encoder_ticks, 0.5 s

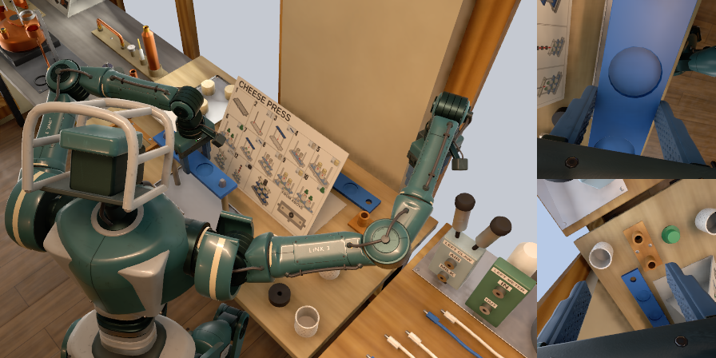R joints 151 73 -129 67 97 -115 125, 374 -588 311, -1 0 -100, -71 71 1, 76. L joints 113 12 -89 105 113 -90 -27, 336 -27 221, 0 1 -100, -87 49 0, 58. Torso joints 310. Base. Camera -423 -437 1213, 60 17 -78, 27 -96 0
3769,2876,576,2812,3148,737,3467,76,3330,2180,1033,3238,3333,1022,1746,58,310,0,0,2048

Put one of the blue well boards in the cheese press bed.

3769,2876,576,2812,3148,737,3467,76,3302,2179,1011,3255,3301,1047,1761,48,310,0,0,2048
